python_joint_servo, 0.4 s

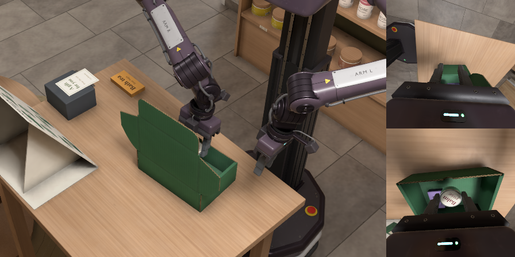R joints 57 14 -90 79 -71 -37 151, 432 0 93, 13 -1 -99, 2 100 -1, 54. L joints 74 61 -101 112 -57 -17 45, 426 219 172, 15 -14 -98, 99 1 15, 36. Torso joints 922. Base. Camera 1365 726 1385, -55 -43 -72, -64 76 3
right.servo_j([0.994, 0.238, -1.574, 1.386, -1.236, -0.637, 2.629])
right.gripper.move(0.054)
left.servo_j([1.285, 1.058, -1.759, 1.946, -0.992, -0.304, 0.783])
left.gripper.move(0.036)
torso.move(0.922)
base.move(0.000, 0.000, 0.000)

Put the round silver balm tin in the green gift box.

right.servo_j([0.935, 0.192, -1.673, 1.217, -1.018, -0.608, 2.475])
right.gripper.move(0.041)
left.servo_j([1.284, 1.059, -1.759, 1.945, -0.990, -0.303, 0.781])
